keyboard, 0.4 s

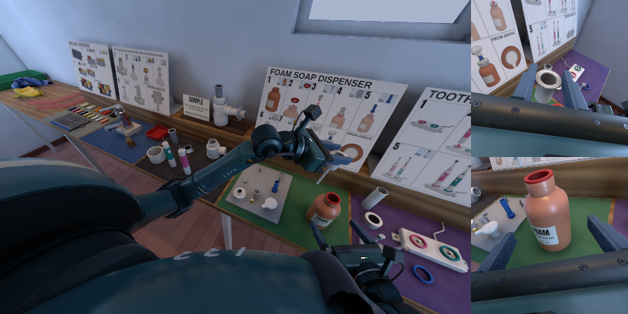R 292 469 195, -3 27 96, 100 -1 4, 110. L 269 274 296, 96 26 9, 9 3 -100, 38. Base. Camera 548, 0 69 72, 100 0 0

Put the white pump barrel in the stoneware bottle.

L> d13 r8 s39 k1 q1 l2 x38
